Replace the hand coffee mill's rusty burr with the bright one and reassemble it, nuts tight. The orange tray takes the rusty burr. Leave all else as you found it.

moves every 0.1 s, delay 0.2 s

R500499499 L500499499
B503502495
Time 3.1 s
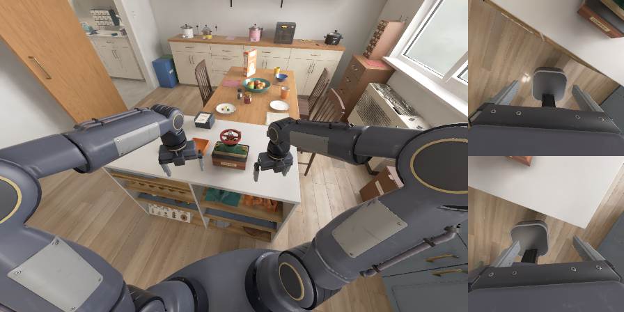C547 R536629342500600500598500522110e569536281 L455618340500600500598500522110e427538270

B512507484
B524514468
B535519454
B544523443
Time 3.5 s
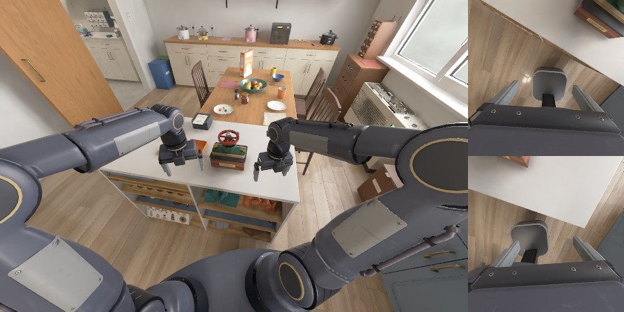C547 R536629343500600500598500522110e568536282 L454617341500600500598500522110e427538269

B551527434
B552528431
B551527432
B549525436
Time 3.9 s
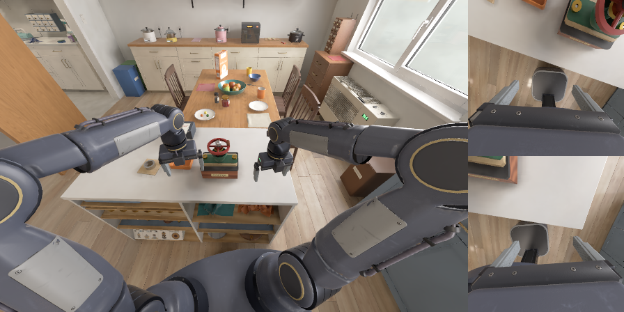C547 R536629343500600500598500522110e570536280 L455618340500600500597500522110e429538266

B541522446
B532518457
L501499497 B521512471
B510506486
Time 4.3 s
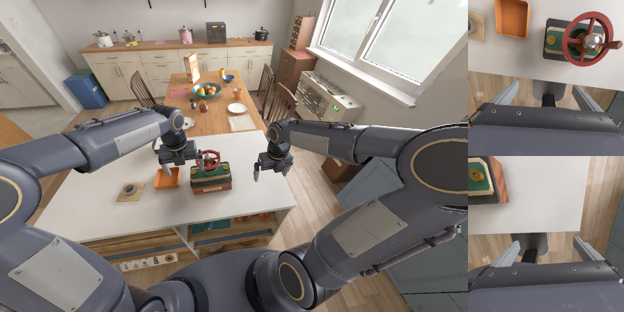C547 R536630342500600500598500522110e570536279 L455618340500600500597500522110e429538267

hold
hold
hold
hold
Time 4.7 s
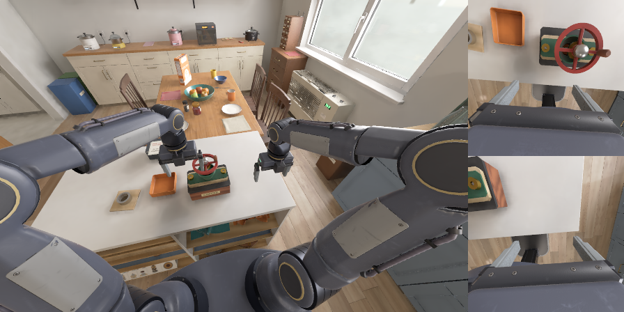C547 R536629342500600500598500522110e569536280 L455618340500600500598500522110e427537270

hold
hold
hold
R498499500501499500460 L500493499500501500460
R496500501502498500460 L499487500501503500460
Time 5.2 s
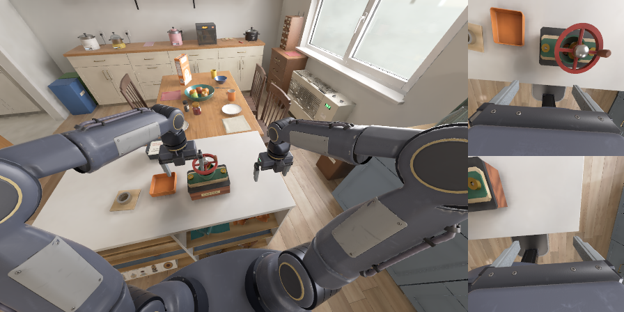C547 R536629343500600500598500522110e569536281 L455618340500600500597500522110e427538270

R492500502503497501460 L496487503503510500460
R488500503505496501500 L493491507505518501500
R483500505507494502460 L490498511508526500460
R480500507508492503460 L488504514510533499460
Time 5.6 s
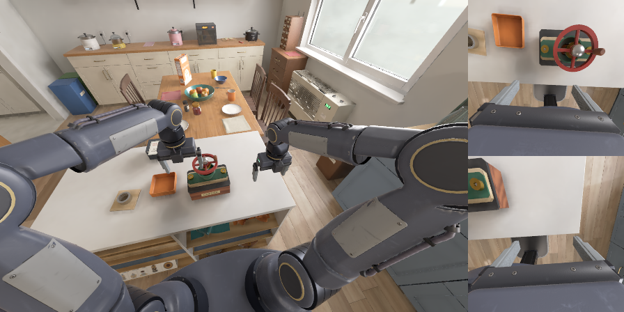C547 R534630343499600502597500524106e568536281 L454614341500600502599500515102e427537269

R476500508509490503465 L487507515511538498469
R474500509510490504500 L488508515510538497500
R473499510511489505500 L488507514510538495500
R473499510511489505500 L489508514509540493500
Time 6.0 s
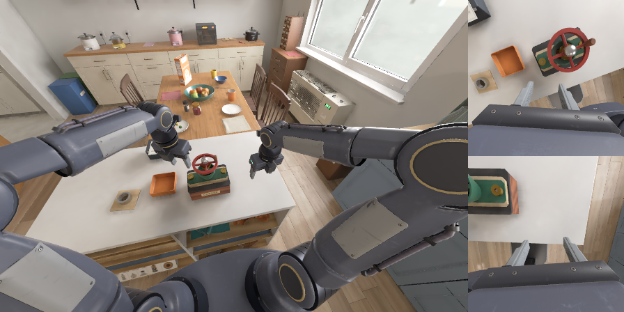C547 R524630347494599515593500537057e567536282 L449615348507599516593500462042e420538266

R472499509511489505500 L489507513508539492500
R471500509510489506500 L489507513507539491500
R472500509510489507500 L490507511506539490500
R473500508510490507500 L490507510504539489500
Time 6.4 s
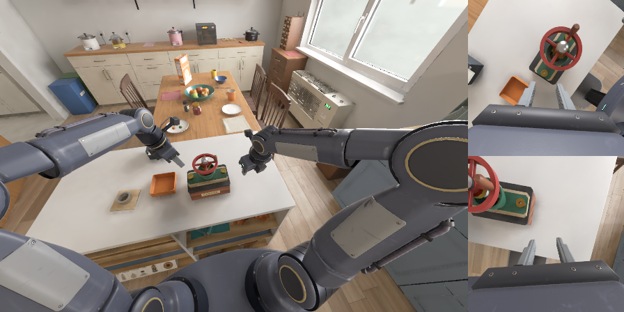C547 R512630352483594529585500552042e566536284 L444619354528594518556499417042e412543271

R475499507509491507500 L489507509503539489500
R477499507507491506500 L489508509502538489500
R483499505506493505500 L491511506500531491500
R487499503505495504500 L493515504499523494500
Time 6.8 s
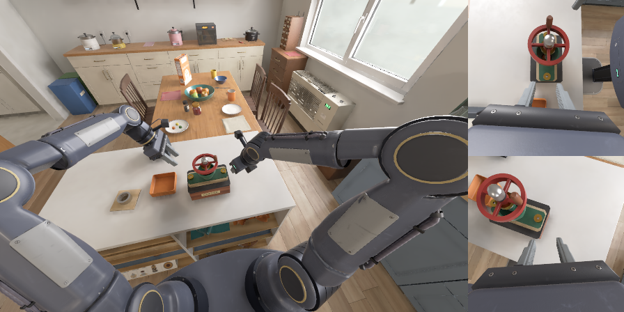C547 R502630355470588537578500563042e565536286 L440622358547588503509499400042e405552280

R491499501503496503500 L496516501499514496500
R495499501502497502500 L499514500500506498500
R498499500 L501508499
L501502499
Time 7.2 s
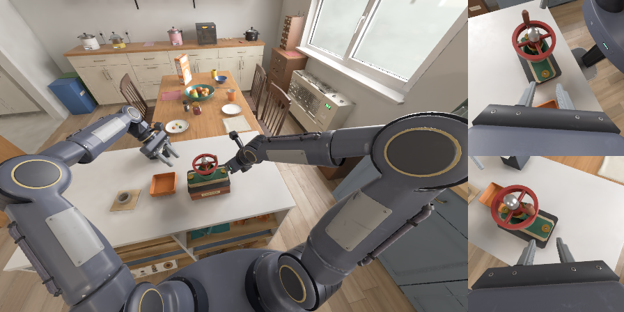C547 R495630357462583540572500570042e564537289 L436629361554583484472500404042e401566293

hold
hold
hold
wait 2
L501499498
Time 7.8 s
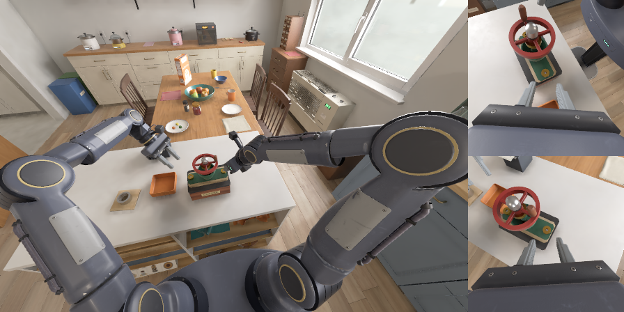C547 R495630357461583540571500570042e564537289 L436630361554583484471500404042e401566293

hold
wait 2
R500502500 L502500500500504500500
R498506502 L504501501500508500500
R495513505 L508505503500515501500
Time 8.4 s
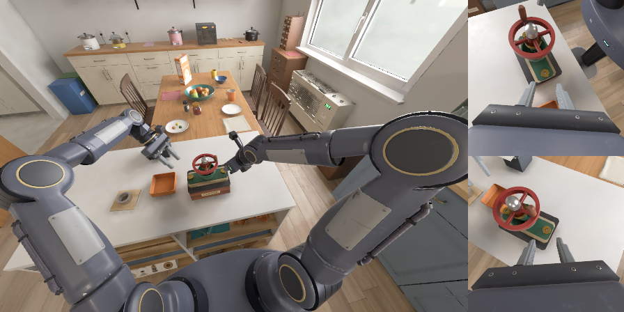C547 R495630357461583540571500570042e564537289 L436630361554583484471500404042e401567294

R492520508500501500500 L510508505500522501500
R490526512 L514515503500526500500
R488528513 L516521499500525500500
R489525511500500500500 L517527493500518500500
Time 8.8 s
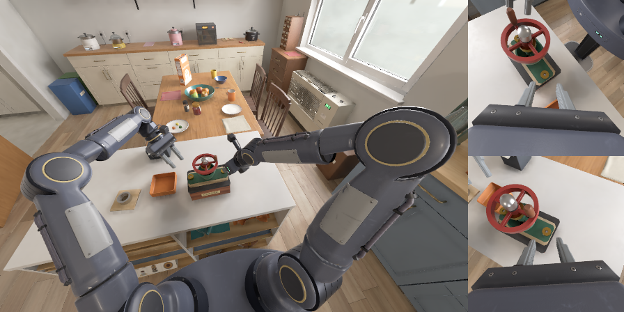C547 R493636360461583540572500570042e560538294 L439632362548583473451500413042e405572301

R491520508 L517530488500510500500
R493514506 L513526487
R495510504 L510520489500501501500
R497507503 L507513492
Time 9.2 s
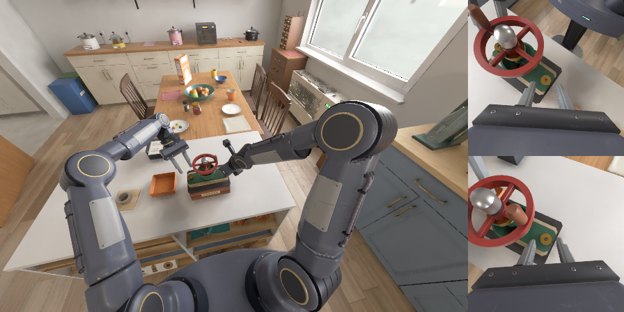C547 R488647365461583540572500569042e550541304 L446643360539583460429500430042e410578308

R498504502500500500475 L505508495501500500475
R498502501 L502505496
R499501500500498500500 L501502498500498500500
R499501498500491500500 L501500499500491500500
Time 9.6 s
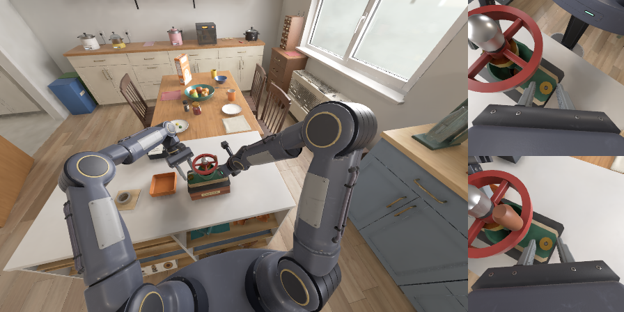C547 R486651367461583540572500569042e546543308 L450651357538583460428500430042e409578307

R500501498500482500500 L501499500500482500500
R499500497500474501500e553530527 L502500500500475500500
R499500497500470501500 L502500500500470500500
R499500496500466500500 L501500500500466500500
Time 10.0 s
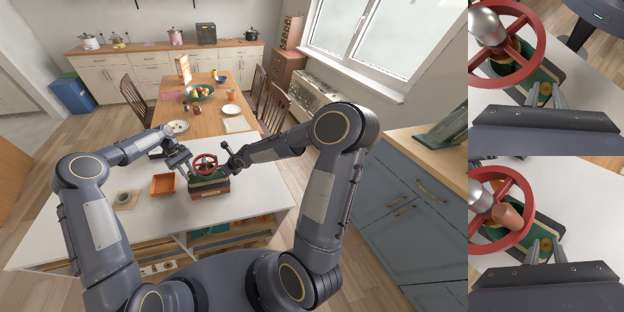C547 R486651367455583532558500581026e561550315 L450651357545583468442500418025e405575303

R499500496500460500500 L501499501501460500500
R499500496500455501500 L500499502500456500490
R499500496500454501500 L500499502500455500500
R499500496500453501500 L499499502500453501500
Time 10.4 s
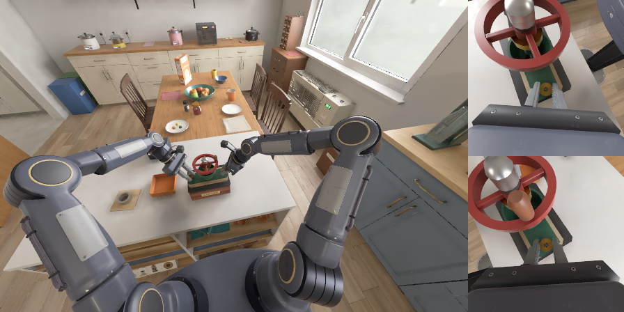C547 R486651366446584508515500599025e576565324 L451651357555583492486500401025e400567293

R500500496500454501500 L499500501500455501500
R500500496500454501500 L499500501500455500500
R501500496500455500500 L499500501500456501500
R501500496500459500490 L499500500500460501500
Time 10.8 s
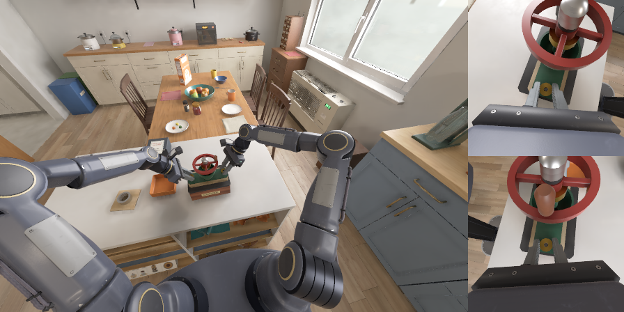C547 R486651366452583471449500586025e575584336 L450651358548583529552500415024e403555282

R501500497500466500500 L499500500500468500500
R501500497500476500510 L499500500500477500511
R500500497500490500500 L500500500500491500500
R500500497500503500500 L501500499500504500500
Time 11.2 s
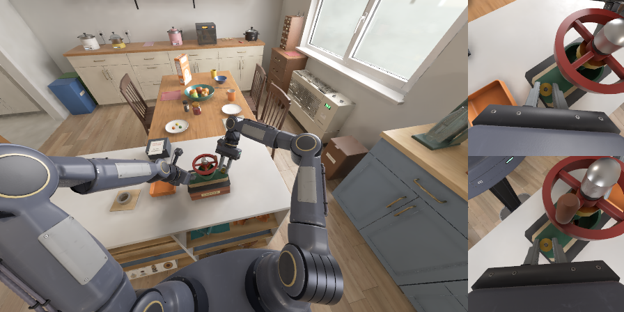C547 R486651365479583448407500538025e556593344 L449651359521583552593500463024e426542279

R499500498500518500500 L501500499499519500500
R498499500500530500500 L502499499500530500500e454519502
R498499501500538500500 L501499498500538500500
R499499501500543500500e539481481 L502498498500544500500
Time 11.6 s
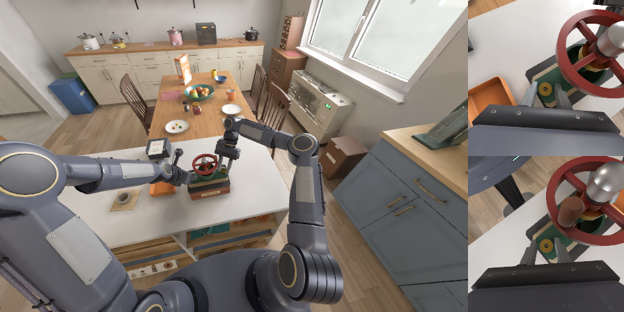C547 R486651365475583450410500544035e559592343 L450651359524583550590500456035e420544279

R499499501500546500500 L501498498500546499500
R499499501500547500500 L501499497500547499500
R500499501500547500500 L501500497500547500500
R500499502500546500500 L501500497500546500500
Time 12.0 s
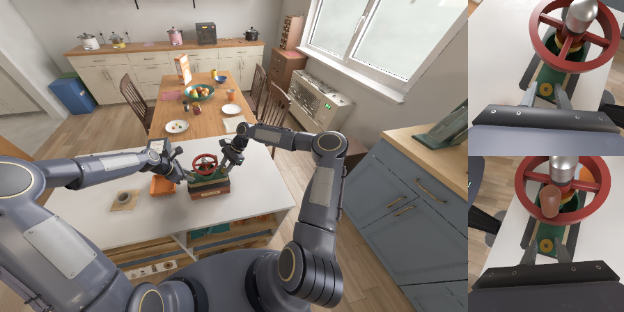C547 R485651365449583478461500592035e577579332 L450651358551583521539500408035e401559285

R501499502501545500500 L500500496500545500500
R500499501501542500500 L499500496500542500500
R501498501500538500500 L500499496499538500500
R501498501500531500500e452465477 L500499497499531500500
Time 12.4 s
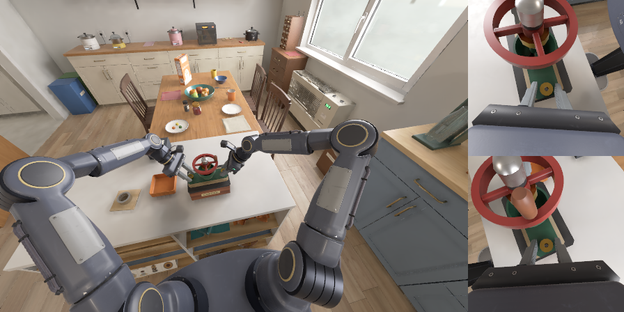C547 R485651366446583511520500598035e574564323 L450651357554583489480500402035e400569295

R501499501500527500482 L500499498500527500482
R501499500500520500500e461481483 L500500498500519500500
R501498500501511500500 L500500498500509500500
R501500500500496500500 L501500499500495500500
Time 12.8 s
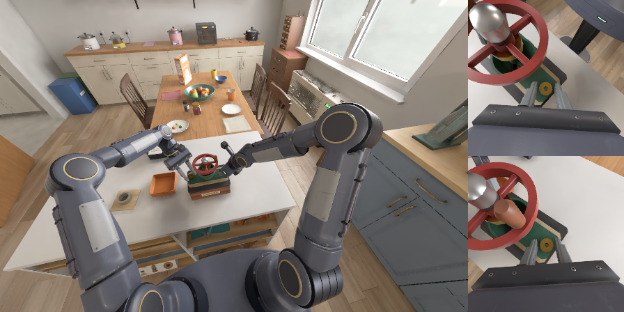C547 R486651367458583537567501575035e551545310 L450651357541583462433500426035e407578307

R499500498499483500500e538520520 L501500499500483501500
R499500498500475500500 L502500499500475501500
R499500497500470500500 L502500500500470500500
R499500497500465500500 L502500500500466500500
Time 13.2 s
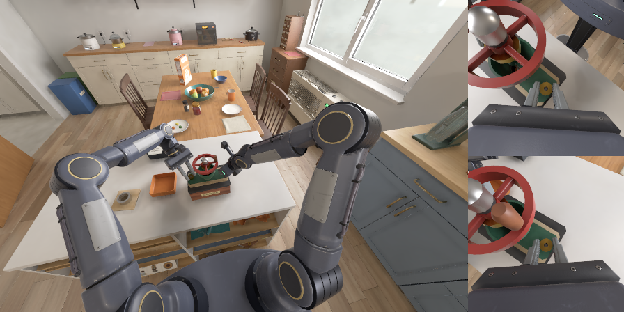C547 R486651367456583534562500579026e557548313 L450651357544583466438500421026e406577305

R499500497500460501500e537551529 L501500501500461500500
R498499497500455502500 L501500501500456500500
R498499496500453502500 L501500501501453500500
R499499496500453502500 L500500502500454500500
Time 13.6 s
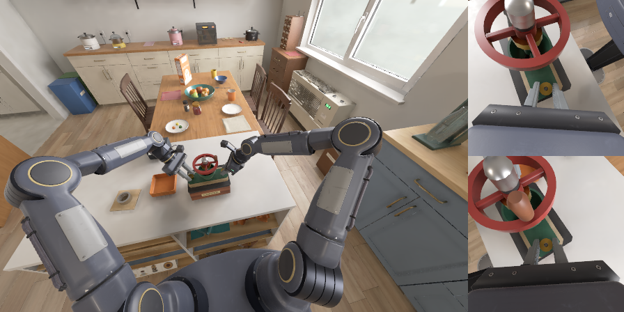C547 R486651366445584504507500600026e579572327 L450651357555583496493500400026e399565290

R499499496500453501500 L500499502500455500500
R500500496499454501500 L500500502500456500500
R500500496499456501490 L500500501500456500500
R501500496499459501500 L500500501500460501500
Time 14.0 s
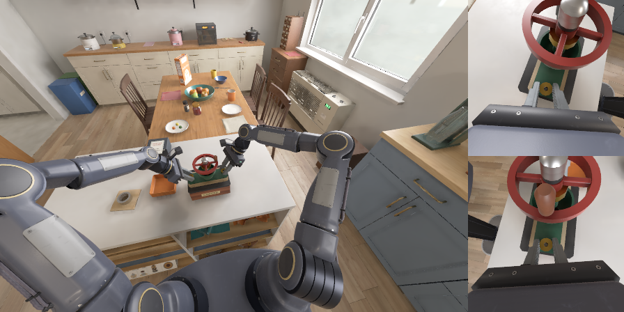C547 R486651366453583471448500586025e574585336 L450651358547583529552500415026e402555282

R501500497499466501500 L500500501500468500500
R501500497499475501500 L500500500500476500500
R500500497499487501500 L500499500500487500500
hold
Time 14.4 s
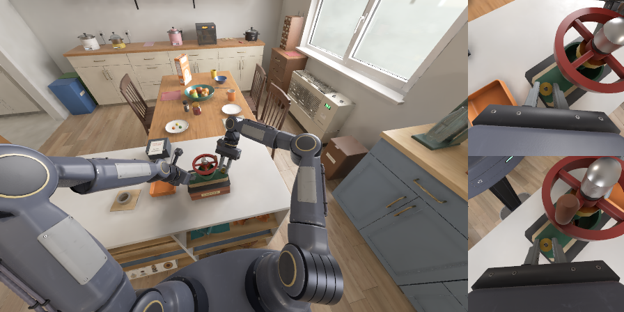C547 R486651365477583449409501542024e558593344 L449651359523583551591500459026e421543279

hold
hold
hold
R500499499500500500500
hold
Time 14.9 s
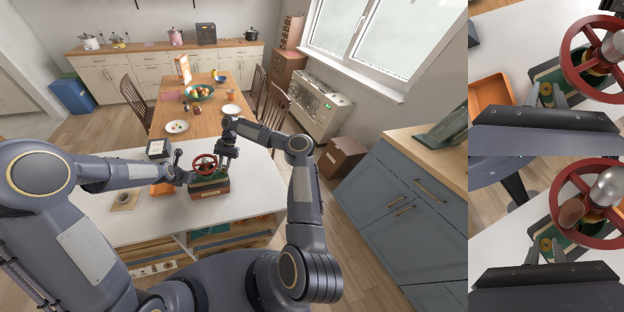C547 R487651365483583447405501531024e555594344 L449651359517583553595500470026e428541279

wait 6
R500500498500503500511 L500500500500503500510
R499500498499507501500 L501500500500508500509
R499500498499517501500 L501500500500518500500
R499500500500528500500 L502500499500529500500e454519502
R500499501501538500500 L502500499500538500500
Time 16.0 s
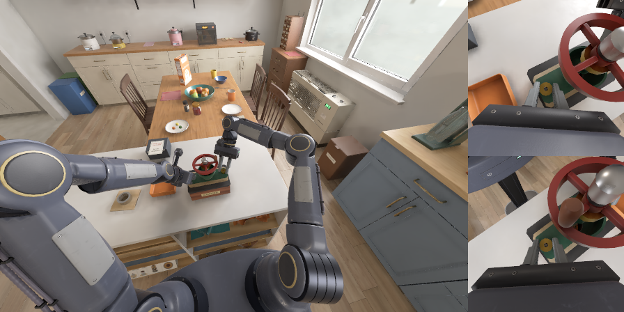C547 R486651365480583447407500536034e556593344 L449651359519583552593500464026e425542279

R499499501501544500500 L502499498500544499500
R500498501500546500500 L501498497500546499500
R500498501500547500500 L501499497500547500500
R500499501500547500500 L501499497500547500500
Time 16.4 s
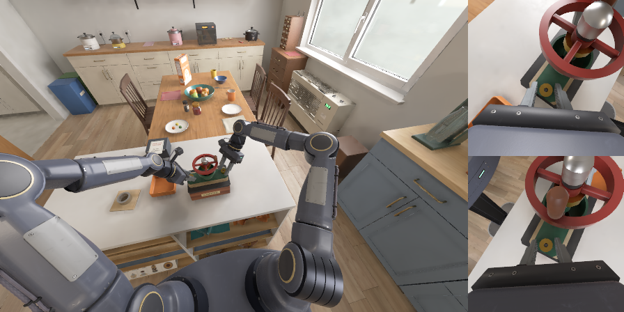C547 R486651365454583469444500583035e575583335 L450651358546583531556500417035e402556282

R500499501500546500500 L500500496500546500500
R500499502500545500500 L500500496500545500500
R500499501500542500500 L500500496499542500500
R501499501501537500500 L500499496499536500500
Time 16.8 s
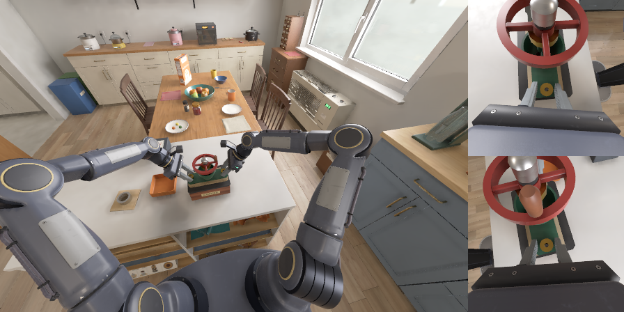C547 R486651366445583501502501600035e577569326 L450651358555583499498500400035e399566291

R501498501501532500500e454463476 L500500497500531500500
R501498500500527500482 L500500497500526500482
R502498500500521500500 L500499498500521500500
R501498500501513500500 L500499499500513500500
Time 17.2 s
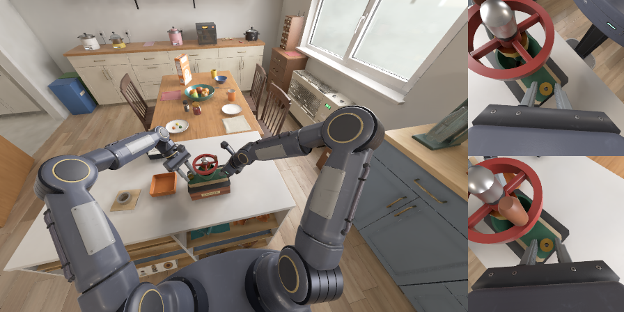C547 R486651367454583530555500584035e561550315 L450651357546583470445500416035e404576303

R501500500500501500500 L500500499500500500500
R500500499500488500500 L501500499500488500500
R499500498500478500500 L502500500500478501500
R499500498500472500500 L502500500500472500500
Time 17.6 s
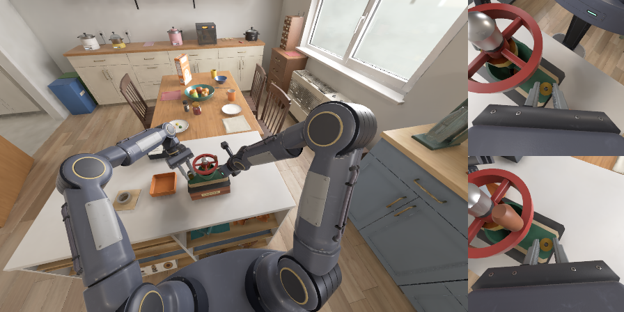C547 R486651367459583538568500574026e554546312 L450651357541583462432500426025e406578306

R498500497500469500500e549542528 L502500500500469500490
R498500497500464501500 L502500501500464500500
R498500497500457501500e531553529 L501500501500458500500
R498500496499453502500 L501500501500455500500
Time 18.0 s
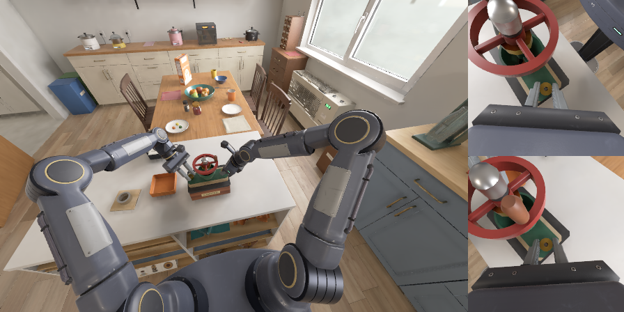C547 R486651366449584521538500592026e571558320 L450651357552583479462500407024e401573299

R498500496499453502500 L501500502500454500500
R499500496500454501500 L500500502500455501500
R500500496500453501500 L500500502500454501500
R500500496500454501500 L500500502500456501500
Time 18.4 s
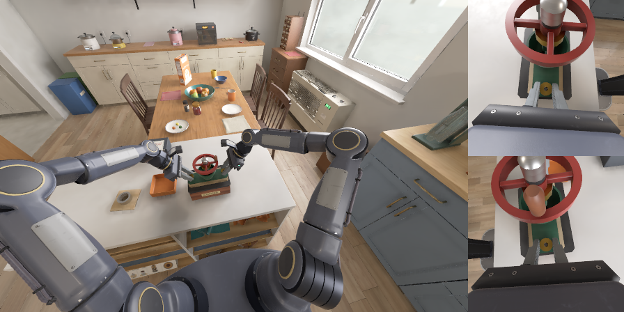C547 R486651366448583480465501594026e576583335 L450651358552583520537500407024e401557283

R501500496499456501500 L500501501500457501500
R501500496499463501500 L500501501500464500500
R501500496499470501510 L500500501500471500511
R501500497499483501509 L500500500500485500500
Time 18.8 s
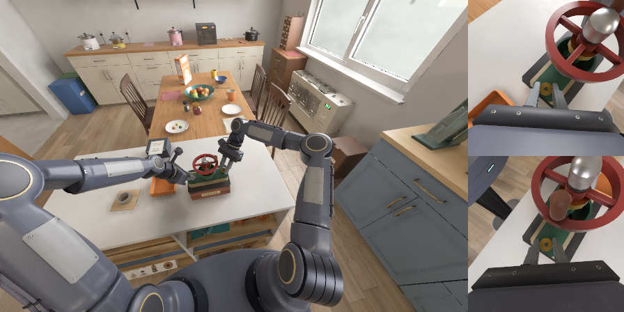C547 R487651365471583452415501552026e560592343 L450651359528583548586500449024e419544279

R500500497500496501500 L501500500500498500500
R499500497500511500500 L502501500500512500500
R499500498500524500500 L502501500500525500500e459516503
R499499501500534501500 L501499500500535500500
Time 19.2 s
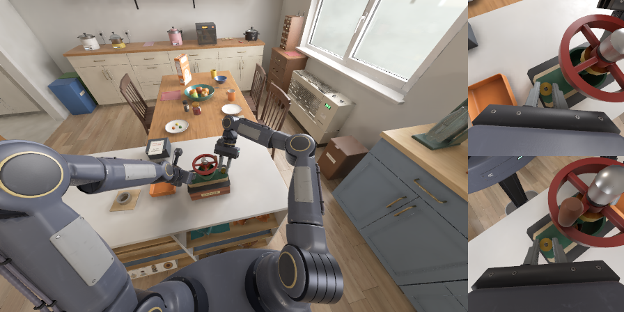C547 R486651365480583448407500537034e558593344 L450651358520583552593500464030e422543279

R499499501500541501500 L502497498500542500500
R499499501500545500500e538479479 L501498498500545500500
R499499501500546500500 L501499498500547499500
R500499501500547501500 L501500497500548499500
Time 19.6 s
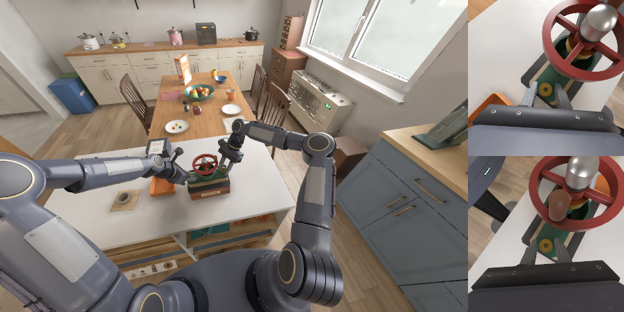C547 R486651365456583466439500579035e574585337 L450651358543584534562500421035e403554281

R500499502500547501500 L500500497500547499500
R500499502500546500500 L500499496500545500500
R500499502500543499500 L500500496500543500500
R501498501500539500500 L500500496500539500500
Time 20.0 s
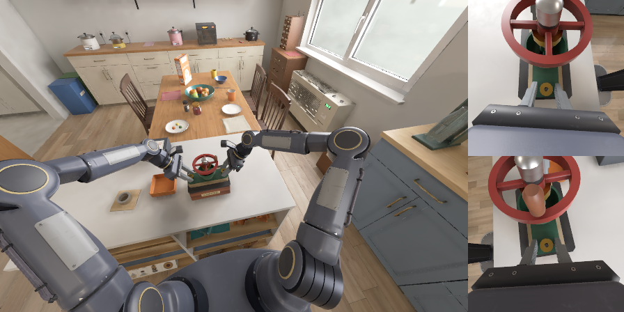C547 R486651366444583502505500600035e577567325 L450651358556583497496500400035e398569293

R501498501501534500500 L500500497500533500500
R501498501501528500500e453468478 L500499497500527500500
R501498500500524500482 L500499498500523501482
R501499500500517500500 L500500499500517501500
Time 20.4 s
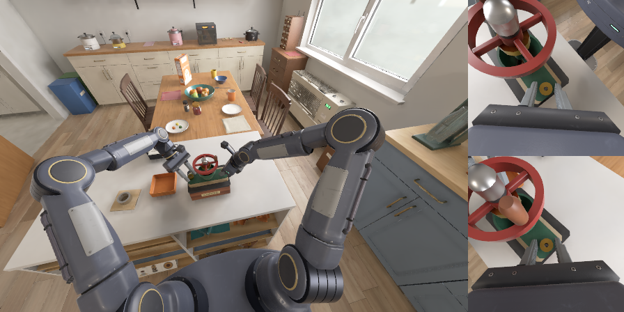C547 R486651366452583528552500586035e563551316 L450651357548583471448500414035e402576302

R501499500500506500500 L500500499500506500500
R501500499500493500500 L501500499500492500500
R500501498500482500500 L502499499500481500500
R499501497500474500500e551532526 L502499499500474500500
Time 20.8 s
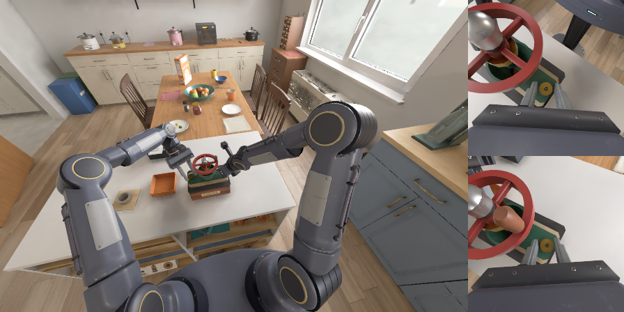C547 R486651367460583539570500571026e550544310 L450651357539583461430500429028e407580307

R499501497500470500500 L502499500500471500500
R499501497500466500490 L502499500500467500500
R499500497500461501500e535552528 L501499501500461500500
R499500497500456501500 L501499501500457500500
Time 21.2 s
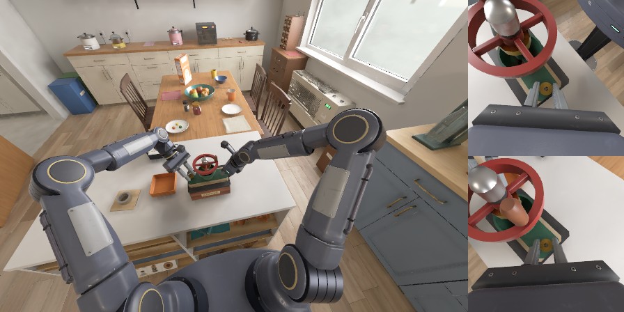C547 R486651366449583520536500593024e574561321 L450651357552583480465500406026e400571296

R499500497500454501500 L501499501500455500500
R500500497499453501500 L500499501500454500500
R500500497499454501500 L500499501500455500500
R501500497499453501500 L500499501500455501500
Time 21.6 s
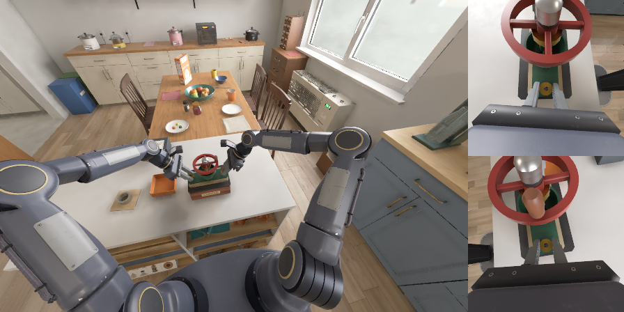C547 R486651366447584484472500596024e578581333 L450651358553583517530500404026e399559283

R501500497499456501500 L500500501500457501500
R501500498499460501500 L500500501500461500500
R501500498499467501500 L500500500500469500500
R501500498500476501500 L500499500500478500500
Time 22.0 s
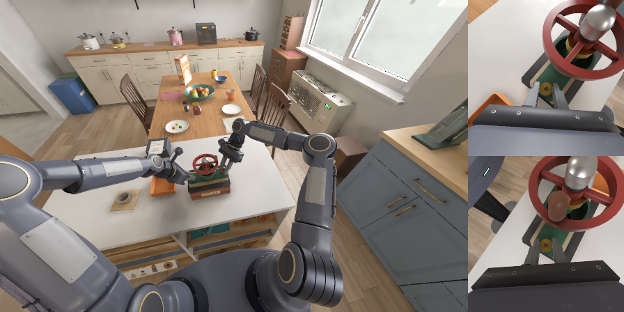C547 R486651365465583457422501563024e567590341 L450651359534583544579501438026e411548279

R501500499500487501500 L500499500500488500500
hold
R500500499
hold
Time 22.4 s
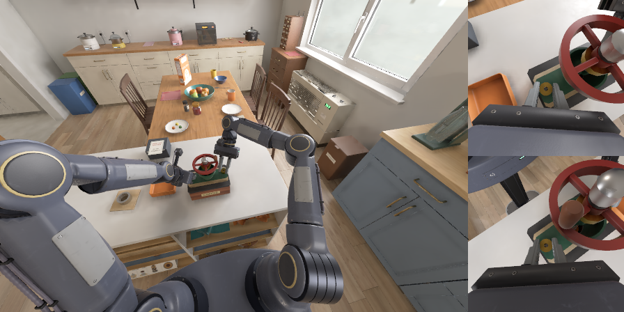C547 R487650365483583447405500532024e555594344 L449651359517583553595500469026e427542279

R500500499500501500511 L501499500500501500510
R499500499500504500500 L501499500500504500509
R499500499500509500500 L501500500500510500500
R499500499500520500500 L501500499500521500500e464513502
